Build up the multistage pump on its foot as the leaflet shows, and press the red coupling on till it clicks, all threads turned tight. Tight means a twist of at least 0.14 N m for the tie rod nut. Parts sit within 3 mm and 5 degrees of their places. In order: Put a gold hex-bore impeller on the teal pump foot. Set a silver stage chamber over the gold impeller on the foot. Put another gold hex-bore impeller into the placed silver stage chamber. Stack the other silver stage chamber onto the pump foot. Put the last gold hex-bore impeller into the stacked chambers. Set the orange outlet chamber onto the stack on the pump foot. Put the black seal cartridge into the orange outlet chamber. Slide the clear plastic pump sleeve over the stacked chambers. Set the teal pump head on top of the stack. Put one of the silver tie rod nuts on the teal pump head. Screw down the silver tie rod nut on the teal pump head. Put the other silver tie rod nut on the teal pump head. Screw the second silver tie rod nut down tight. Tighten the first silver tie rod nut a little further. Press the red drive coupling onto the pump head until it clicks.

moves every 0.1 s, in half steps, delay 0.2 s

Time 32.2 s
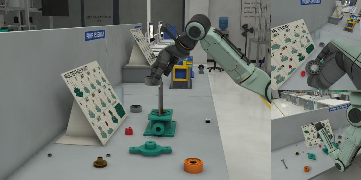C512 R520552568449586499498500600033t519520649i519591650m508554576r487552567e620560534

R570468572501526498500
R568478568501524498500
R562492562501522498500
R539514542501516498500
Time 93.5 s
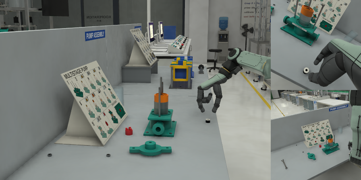C512 R580599621497599483402500518016t520531649i520581650m508552590r487548580e638541547

R494532480
R493534481
R495528490
R498526492
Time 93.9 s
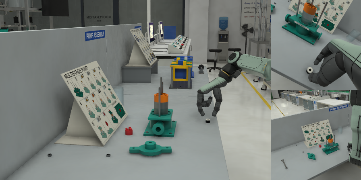C512 R580603618497599483402500518016t520531649i520581650m508552590r487548580e638541545

R499522497
R501512498
hold
hold
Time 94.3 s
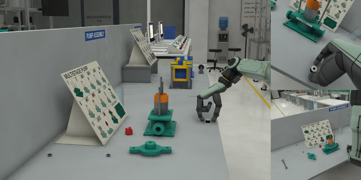C512 R579609617497599483402500518016t520531649i520581650m508552590r487548580e638541545

Rt500502500i500499500
Rt500505500i500496500
hold
Rt499504500i500496500
Rt500504500i501496500
